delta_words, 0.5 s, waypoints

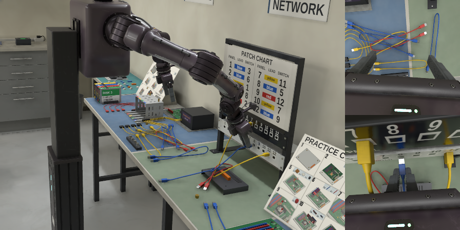R 341 643 1602, 44 88 20, 42 0 -91, 13. L 10 547 1951, 24 97 6, 25 0 -97, 110. Base. Camera 805, 1 31 95, 100 -4 0

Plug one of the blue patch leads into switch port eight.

R right 12 away 6 tipleft 1 close 13 L left 1 B500500500
